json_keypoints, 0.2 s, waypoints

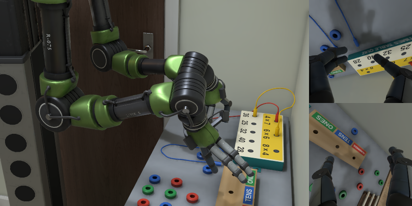R 466 -315 141, 58 -21 -79, 35 -81 47, 126, tips 0 -75 146, 12 74 147, -12 74 147. L 493 4 87, 22 -9 -97, 66 75 8, 58, tips 0 39 136, 12 -37 137, -12 -37 137. Base. Camera 294 -1109 713, -1 90 -44, 100 1 0
{"right": {"points": [397.1, -290.3, 236.1, 441.0, -256.0, 107.1, 491.9, -374.6, 175.7], "thumb": [0.0, -74.9, 145.6], "index": [11.5, 73.7, 146.7], "middle": [-11.5, 73.7, 146.7]}, "left": {"points": [467.2, 15.2, 203.2, 519.1, 33.5, 89.5, 467.7, -25.3, 83.6], "thumb": [0.0, 38.6, 136.2], "index": [11.5, -36.8, 137.3], "middle": [-11.5, -37.0, 137.3]}, "base": [0.0, 0.0, 0.000]}

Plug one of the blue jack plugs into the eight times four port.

{"right": {"points": [397.2, -289.5, 236.7, 441.1, -255.3, 107.7, 492.0, -373.8, 176.4], "index": [11.5, 73.6, 146.8], "middle": [-11.5, 73.6, 146.8]}, "left": {"points": [484.4, -7.8, 185.6, 503.9, 25.1, 65.1, 479.8, -50.7, 66.7], "thumb": [0.0, 39.5, 136.9], "index": [11.5, -36.8, 137.8], "middle": [-11.5, -38.0, 137.4]}, "base": [0.3, 0.0, -0.001]}
